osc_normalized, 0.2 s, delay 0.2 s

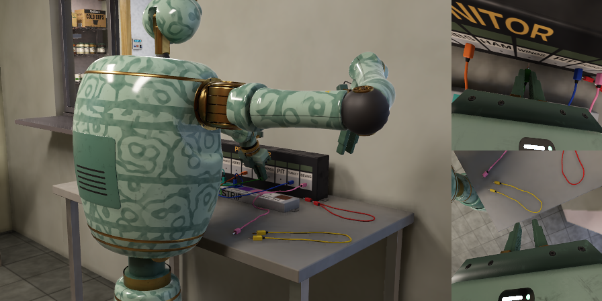R 371 -364 1084, 6 29 -96, 98 -22 -1, 23. L 646 135 885, 50 -1 -87, -2 -100 0, 11. Base. Camera -782 -1026 1311, 72 68 -18, 69 -73 0

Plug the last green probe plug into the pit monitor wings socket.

[0.000, 0.000, 0.000, 0.000, 0.000, 0.000, 0.58, 0.028, 0.004, -0.004, 0.000, 0.000, 0.000, 1.00, 0.000, 0.000, 0.000]
